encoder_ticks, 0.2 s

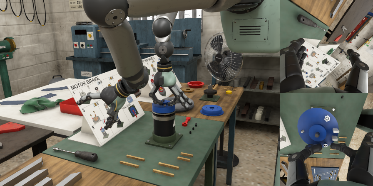R joints 93 3 -114 110 -65 -5 7, 370 33 180, 0 1 -100, -99 -14 0, 20, tips 0 -20 129, 23 101 131, 0 18 131, -23 96 135. L joints 89 57 -136 123 6 -61 -43, 555 262 203, 78 4 -62, 53 48 70, 117, tips 0 69 145, 23 -66 147, 0 -66 147, -23 -66 147. Torso joints 906. Base. Camera -50 987 543, 47 -84 -28, -88 -48 -5
3109,2080,747,3295,1305,1991,2126,20,0,-20,129,23,101,131,0,18,131,-23,96,135,3059,2697,498,3450,2114,1351,1560,117,0,69,145,23,-66,147,0,-66,147,-23,-66,147,906,0,0,2048

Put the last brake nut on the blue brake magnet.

3123,2086,760,3306,1295,2003,2132,20,0,-20,129,23,103,129,0,18,131,-23,100,132,3059,2697,497,3450,2115,1351,1560,117,0,69,145,23,-66,147,0,-67,147,-23,-66,147,906,0,0,2048
